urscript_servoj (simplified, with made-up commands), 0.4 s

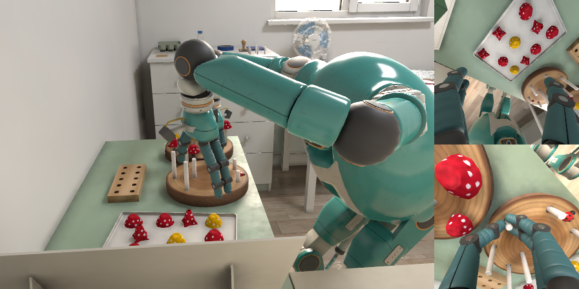R joints 103 76 -66 130 94 -88 -41, 409 -180 64, 0 2 -100, -49 87 1, 0, tips 0 -9 146, 12 6 146, -12 10 147. L joints 115 72 -60 93 -72 100 -16, 531 204 195, -5 -16 -99, 38 -92 13, 126, tips 0 75 145, 12 -74 147, -12 -74 147. Torso joints 344. Base. Camera 677 874 528, -24 -90 -37, -96 27 -1
right: servoj([1.8032, 1.3250, -1.1446, 2.2638, 1.6399, -1.5348, -0.7180])
right: rq_move(255)
right: set_thumb([0.000, -0.009, 0.146])
right: set_index([0.012, 0.006, 0.146])
right: set_middle([-0.012, 0.010, 0.147])
left: servoj([2.0050, 1.2566, -1.0430, 1.6317, -1.2534, 1.7506, -0.2760])
left: rq_move(0)
left: set_thumb([0.000, 0.075, 0.145])
left: set_index([0.012, -0.074, 0.147])
left: set_middle([-0.012, -0.074, 0.147])
set_torso([0.344])
set_base([0.000, 0.000, 0.0000])

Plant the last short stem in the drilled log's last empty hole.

right: servoj([1.8009, 1.3244, -1.1462, 2.2635, 1.6377, -1.5324, -0.7186])
right: set_thumb([0.000, -0.005, 0.145])
right: set_index([0.012, 0.004, 0.146])
right: set_middle([-0.012, 0.006, 0.146])
left: servoj([2.1232, 1.0702, -1.1780, 1.5299, -1.3508, 1.7624, -0.1698])
set_base([0.000, 0.000, 0.0001])
